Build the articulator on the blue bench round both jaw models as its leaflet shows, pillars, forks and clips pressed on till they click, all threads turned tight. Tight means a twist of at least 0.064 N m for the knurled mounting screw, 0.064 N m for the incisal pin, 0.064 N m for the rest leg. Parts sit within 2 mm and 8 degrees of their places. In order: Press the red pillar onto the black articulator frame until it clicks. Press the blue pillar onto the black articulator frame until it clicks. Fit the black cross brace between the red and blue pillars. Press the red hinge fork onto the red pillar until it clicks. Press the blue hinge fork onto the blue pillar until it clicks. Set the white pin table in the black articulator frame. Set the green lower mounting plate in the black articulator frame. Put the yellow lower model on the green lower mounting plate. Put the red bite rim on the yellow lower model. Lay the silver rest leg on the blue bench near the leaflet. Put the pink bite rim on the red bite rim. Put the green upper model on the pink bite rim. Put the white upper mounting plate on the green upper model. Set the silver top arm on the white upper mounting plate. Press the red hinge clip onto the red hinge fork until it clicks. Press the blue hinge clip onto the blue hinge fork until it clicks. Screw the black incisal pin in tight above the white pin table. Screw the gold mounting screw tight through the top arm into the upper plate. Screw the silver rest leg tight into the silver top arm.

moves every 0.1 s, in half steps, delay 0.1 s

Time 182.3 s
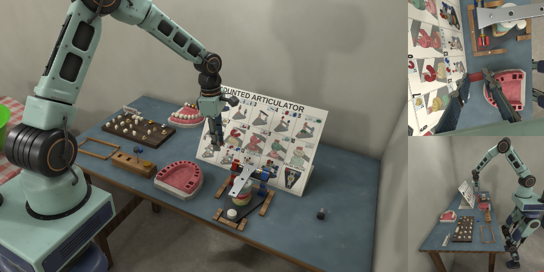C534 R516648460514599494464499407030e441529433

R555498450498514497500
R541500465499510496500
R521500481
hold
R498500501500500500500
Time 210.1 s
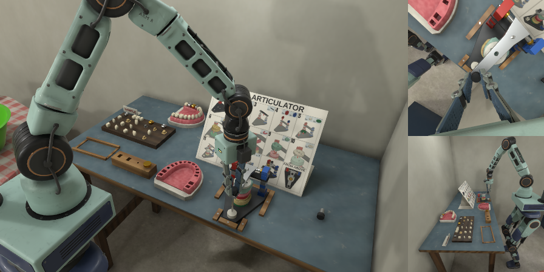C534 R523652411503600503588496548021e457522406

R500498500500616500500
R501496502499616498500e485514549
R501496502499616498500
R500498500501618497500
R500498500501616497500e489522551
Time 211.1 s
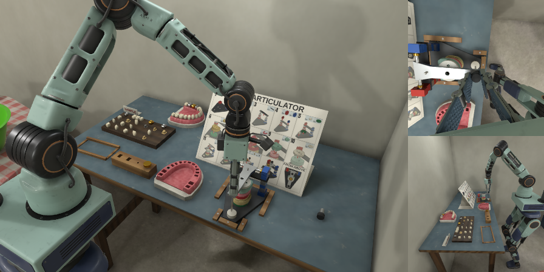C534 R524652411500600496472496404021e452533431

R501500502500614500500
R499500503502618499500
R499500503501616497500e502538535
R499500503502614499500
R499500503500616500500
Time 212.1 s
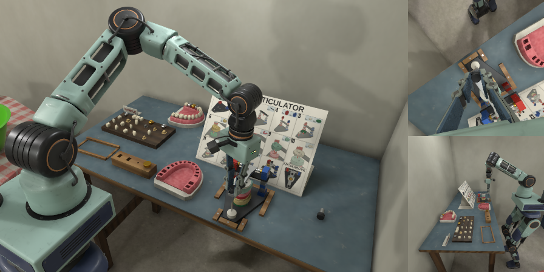C534 R524652411497600501432497573021e453552449

R499502503502618499500e499532520
R499502503502612499500
R498504501502600499500e497528517
R498502501503564501500
hold
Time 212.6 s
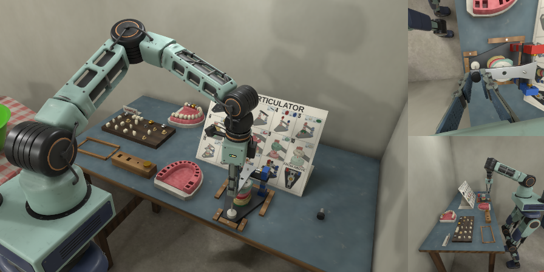C534 R523652411501600504536496593021e452561455

R500500500500502500500
hold
R500500500501500502511
hold
hold
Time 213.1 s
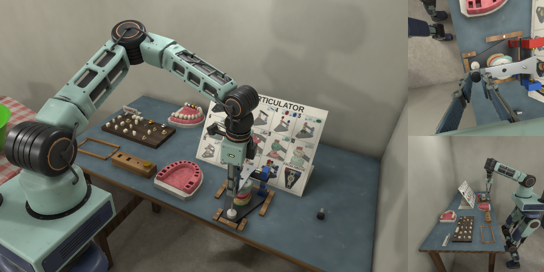C534 R523652411500600504540496592021e452562455

hold
R500502500499492498500
R500502500499454498500
R500500500498416501500e502480489
R502498499498398501500
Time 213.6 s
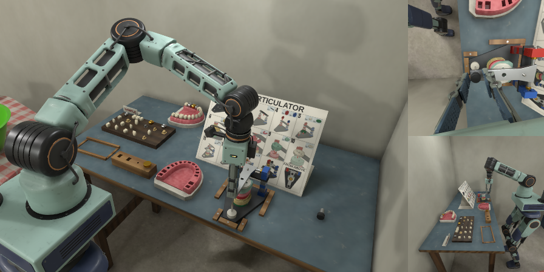C534 R523653411500600504525496597032e452560454

R500500500497394499500e500476486
R500498500497394499500
R500498500497394499500
R502500499499392498500e496470481
R500500500499394498500
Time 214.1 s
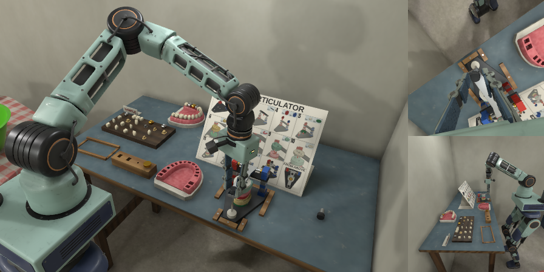C534 R524652411499600500425499566032e452552450

R500500500500394500500
R500500500500396500500e502468474
R502500499500394500500
R500500500498394501500
R500498500498392501500e503468469
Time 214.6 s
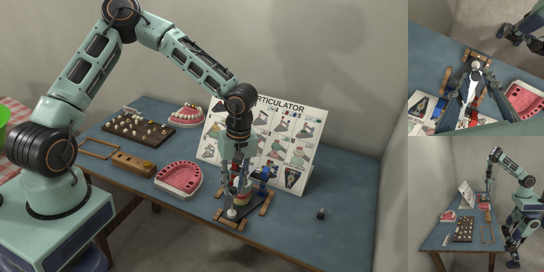C534 R524652411500600499404499471032e452543443

R500500500501394502500
R500500500501394502500
R501500497500396500500e503472466
R500500500500394500500
R499500503498396501500
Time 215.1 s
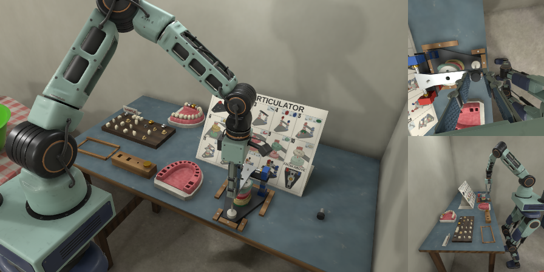C534 R524652411500600499474500403032e453535433

R500498500498396501500
R500500500500392500500e506478462
R502500499500394500500
R500500500500404500500
R500500500500440500500
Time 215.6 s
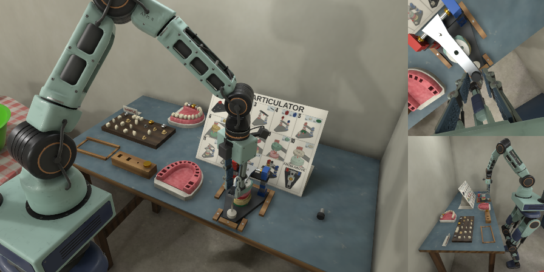C534 R524652411501600500568499427032e454528423

R500500500500480500500
hold
hold
R500500500500500500485
R500500500
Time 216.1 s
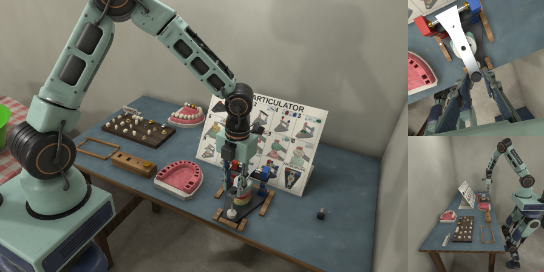C534 R524652411501600500580499440032e455527419

hold
hold
R500500500500510500500
R500498500500550500496
R499498498500592500500e492518537
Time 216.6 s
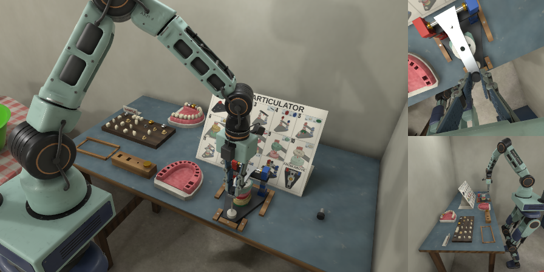C534 R524652411501600500575499434021e455527420

R500498500500612500500
R500498500500616500500
R499498498502616499500
R497498499502618499500e490530546
R498498501500618500500
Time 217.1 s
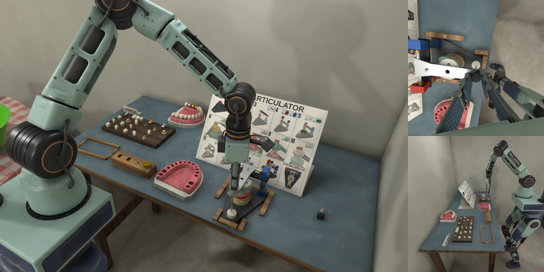C534 R524652411501600500478500403021e453532430

R498498501500616500500
R498500501500618500500
R498500501500616500500e498536540
R499500503502616499500
R499500503502614499500
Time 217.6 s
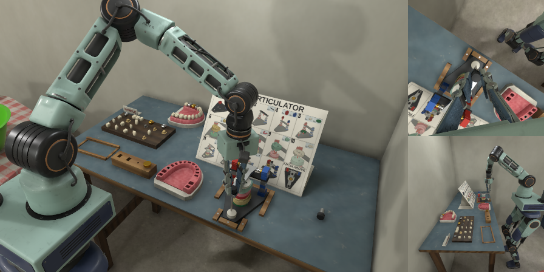C534 R524652411499600499403499477021e452542442

R499500503500616500500e497542534
R499500503500618500500
R499502503499616498500
R499502503500616500500e498538526
R499502503502616499500
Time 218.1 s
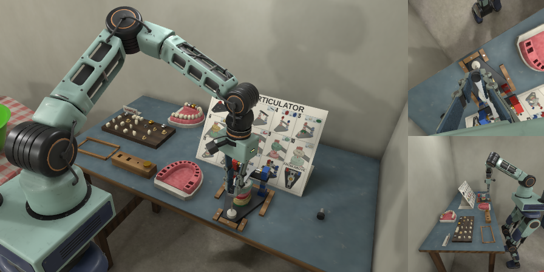C534 R524652411499600500428500569021e451552450

R501502502502614499500e502536521
R501502502500612500500
R501504502500598500500
R500502500500560500500
R500500500500522500500
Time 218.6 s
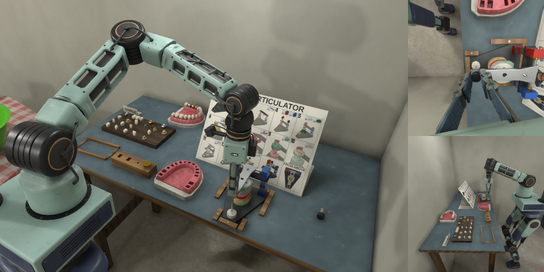C534 R524652411500600501529499596021e451562455

hold
hold
R500500500500498500511
hold
hold
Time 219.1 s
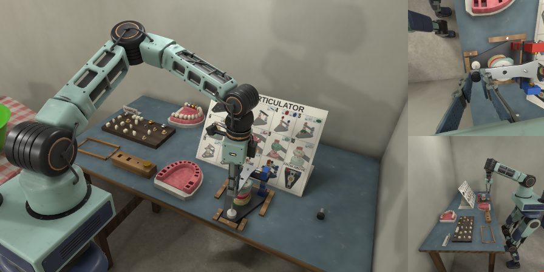C534 R524652411500600501533499594021e451562456

hold
hold
hold
R500500500500494500500
R500500500500456500500e501496497
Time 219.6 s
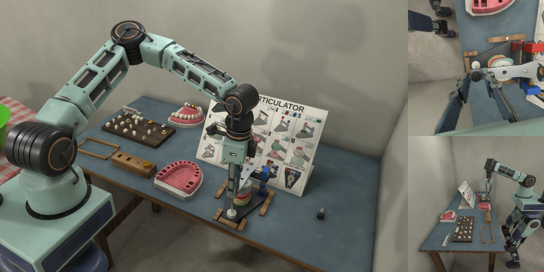C534 R524652411500600501532499595032e451562456

R500500500500414500500
R500500500498394501500
R500500500500394500500e500470483
R500500500500394500500
R500500500498392501500
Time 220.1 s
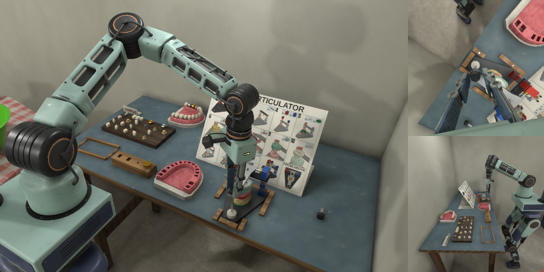C534 R524652411499600501451499587032e451556453

R502500499500392500500e501468477
R502500499500394500500
R500500500498394501500
R500498500498394501500e502466474
R500500500501392502500
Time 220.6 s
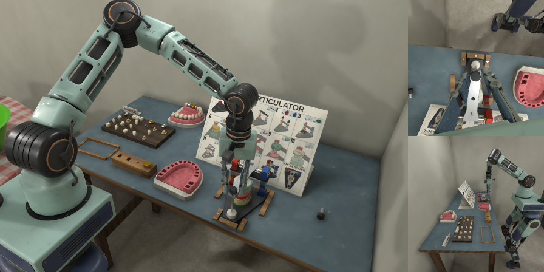C534 R524652411499600499401499513032e451547446

R500500500501394502500e503468469
R500500500500394500500
R500500500500392500500
R499500498498394501500e503470466
R499500498498392501500
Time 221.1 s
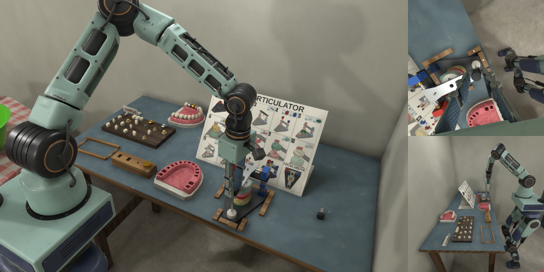C534 R524652411500600499446499416032e452538437

R501500502500394500500
R503500501500394500500e506474462
R500500500500392500500
R498500501499392503500
R500498500498394501500e508484463
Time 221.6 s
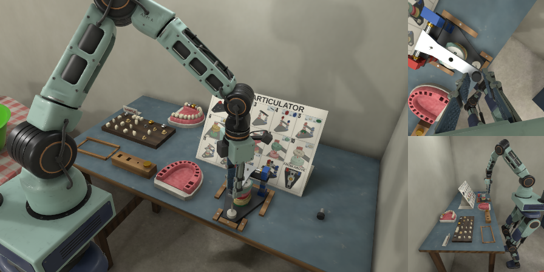C534 R523653411501600500543499410032e454530426

R502500499500400500500
R500500500500440500500
hold
hold
hold
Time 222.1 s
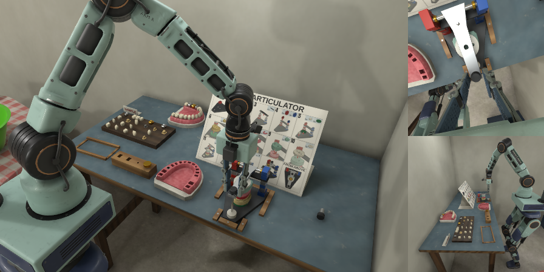C534 R524652411501600500586499449032e455527419

R500500500500500500485
hold
hold
hold
hold
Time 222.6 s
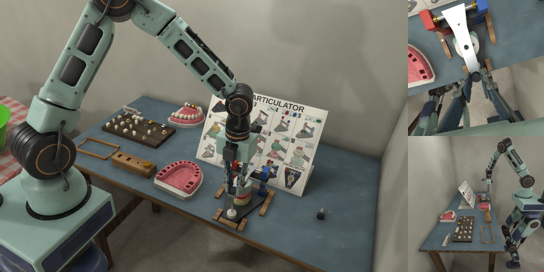C534 R524652411501600500586499449021e455527419

hold
R500500500501508502500
R499498498500550500500
R499498498500594500500e490516538
R498498501500614500500
R498498501500616500500
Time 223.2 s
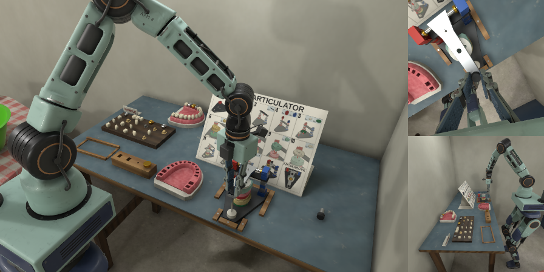C534 R524652411501600500561499421021e454528423

R499498498502616499500e492524544
R499498498502616499500
R500498500500616500500
R498498501500616500500
R498500501500614500500e492536542
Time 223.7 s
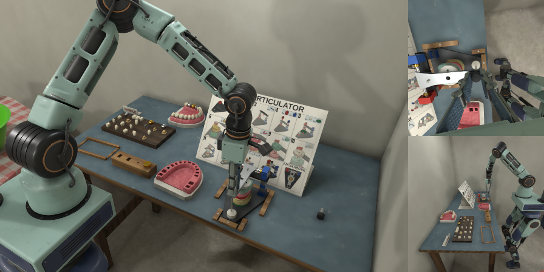C534 R524652411500600499456499410021e453536435

R498500501500614500500
R498500501499616498500
R498500501499618498500e496538537
R499500503502616499500
R499500503502616499500e499540530
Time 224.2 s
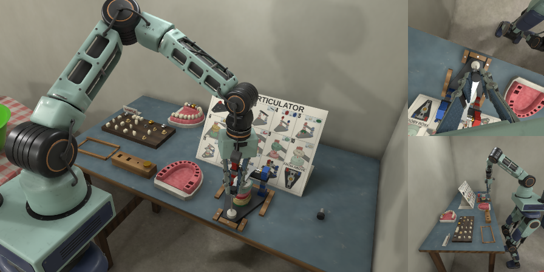C534 R523652411499600499400499500021e451546445

R499500503502618499500
R499500503500616500500
R501502502500616500500e501538523
R501502502502616499500
R501502502502618499500e501534519
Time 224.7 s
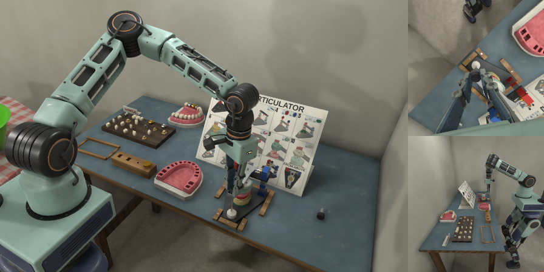C534 R524652411499600500455499589021e451556452

R500502500500610500500
R500502500500572500500
R500502500500532500500
hold
hold
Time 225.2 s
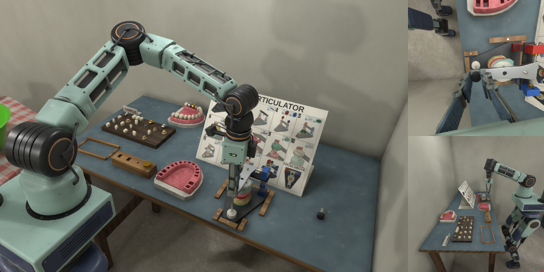C534 R524652411500600501532499595021e451562456

R500500500498500501511
hold
hold
R500500500500500500500
R500500500500492500500
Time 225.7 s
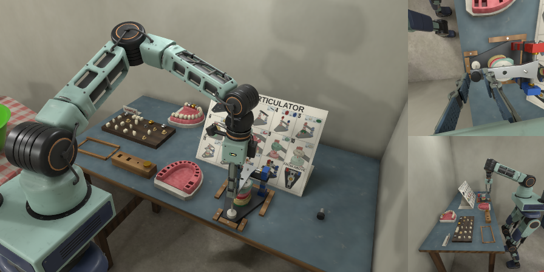C534 R524653411500600501532499595032e451563456

R500500500500454500500e501494497
R500500500500414500500
R500500500500396500500
R500500500500394500500e500470483
R500500500498392501500
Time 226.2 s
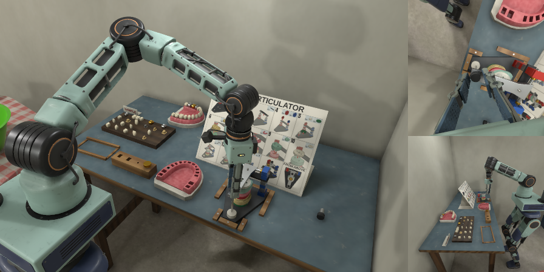C534 R524653411499600501479499598032e451558454

R500500500498392501500
R502498499500392500500e501468480
R500500500501392502500
R500502500498394501500
R500500500500394500500e499468474
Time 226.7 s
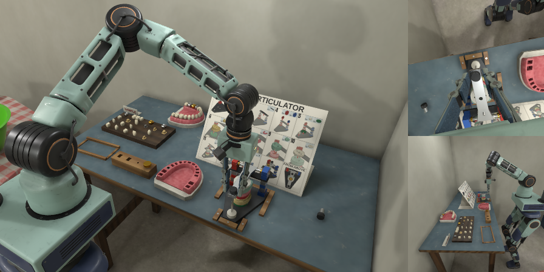C534 R524652411499600500409499541032e452550448

R499498498500392500500
R500498500500394500500
R501500502500392500500e505466468
R502500499498392501500
R500500500498392501500
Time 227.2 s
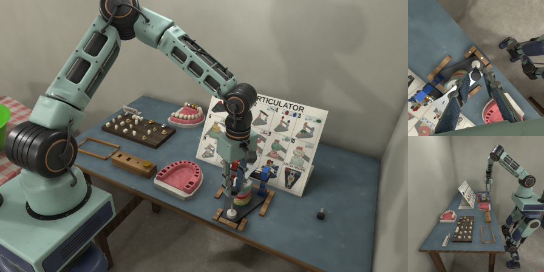C534 R524652411500600499417500444032e452540440

R500500500501394502500
R500500500501394502500e506474462
R500500500500392500500
R500500500498394501500
R500500500498392501500
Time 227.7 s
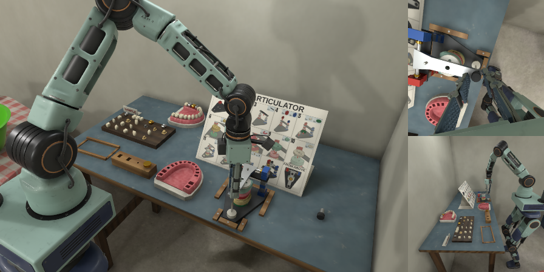C534 R524653411501600500514500401032e453532429

R502500499500394500500e507480464
R500500500500402500500
R500500500500440500500
R500500500500480500500
hold
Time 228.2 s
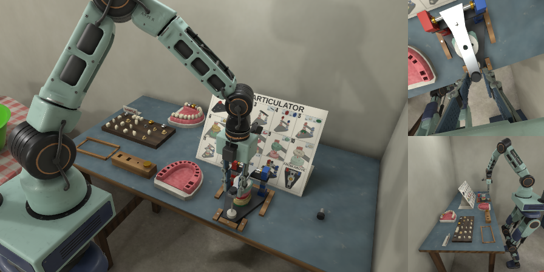C534 R524653411501600500586499448032e455527420

hold
R500500500500500500482
hold
hold
hold
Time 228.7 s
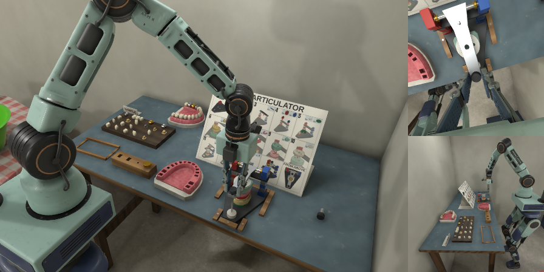C534 R524653411501600500586499450022e455527420

hold
R500498500500502500492
R500498500500528500500
R500498500500574500500
R500498500502604499500e491520540
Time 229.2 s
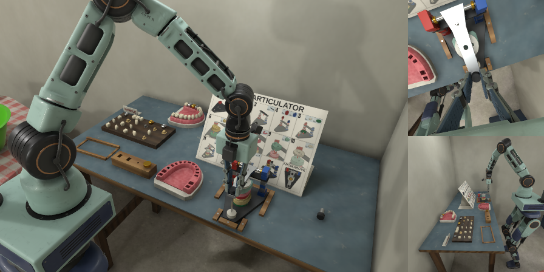C534 R524652411501600500582499442021e455527420

R500496500502614499500
R500496500500616500500
R500498500500616500500
R498500501500618500500e491530547
R497498499500618500500
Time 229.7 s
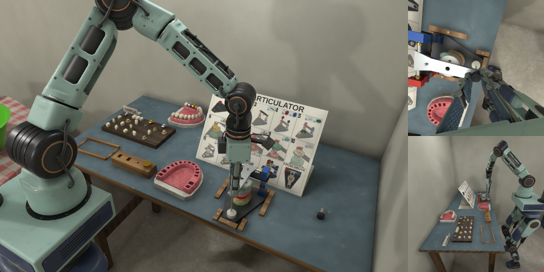C534 R524652411500600499501499400021e453533431

R498498501500618500500
R498500501501616497500e493536539
R498500501501618497500
R498500501502618499500
R498500501502614499500e498538533
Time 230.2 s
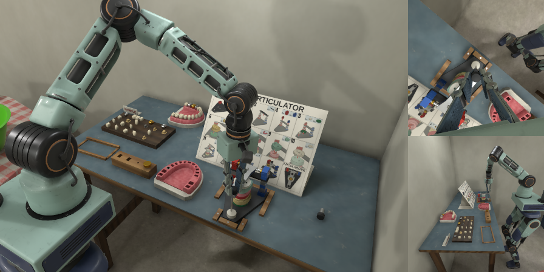C534 R524652411500600499406499466021e451543443

R499500503502616499500
R501500502500602500500
R501500502500578500500
R499500503500564500500e499522516
R498502501500556500500
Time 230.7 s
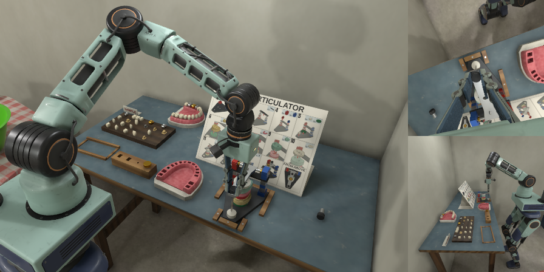C534 R524652411499600500420499560021e452552450

R501502502501556497500
R501502502502556499500
R499500503500552500500e500518510
R500500500500544500500
R500502500500530500500
